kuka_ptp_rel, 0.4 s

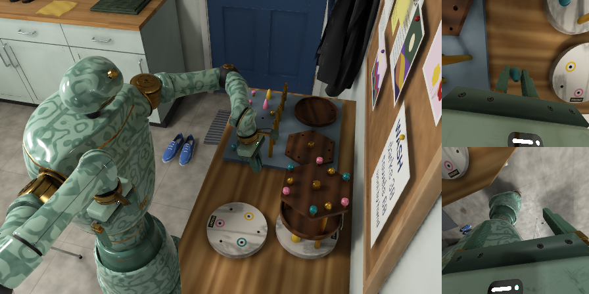R joints 138 56 -89 141 -89 115 -132, 274 -200 245, 0 0 -100, 0 -100 0, 110. L joints 83 54 -72 119 108 -113 96, 484 238 90, 26 0 -97, -5 -100 -1, 24. Torso joints 295. Base. Camera 744 -541 1016, -32 63 -71, 91 41 -5

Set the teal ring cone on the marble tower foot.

L: PTP_REL {A1 2.00, A2 -16.69, A3 -4.46, A4 -7.96, A5 -3.17, A6 -0.95, A7 5.93}
L: GRIP(14.7)
